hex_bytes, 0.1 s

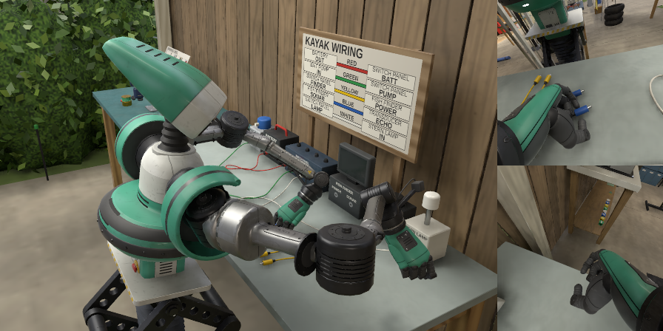R 401 685 875, 25 90 35, 46 20 -86, 12, tips 17 28 106, 17 67 107, 6 43 74, -10 40 66, -21 39 60. L 92 809 1247, -27 93 26, 69 0 73, 13, tips 17 -27 106, 17 -67 108, 6 -43 74, -10 -40 66, -22 -39 59. Base. Camera 805, 0 42 91, 100 1 0

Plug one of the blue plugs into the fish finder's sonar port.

800800800800800800DE28008008008008008008008008008008008008008008008037E87FE800800800F078097DF7FE80781F800800800800800800800800800800800800800
